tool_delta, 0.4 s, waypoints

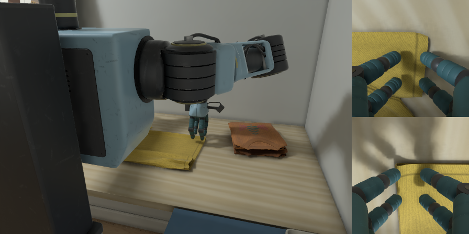R 80 434 885, 0 100 0, -31 0 -95, 22, tips 19 -19 131, 19 19 131, -19 19 131, -19 -19 131. L -169 433 1048, 0 100 0, 77 0 63, 21, tips 18 19 131, 19 -19 131, -19 -19 131, -19 19 131. Base. Camera 465, -1 38 93, 100 2 0

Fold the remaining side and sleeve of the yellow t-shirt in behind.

R494501507i500500500m500501500r500499500 L500497508500500500501t500500500i500500500m500500500r500500500
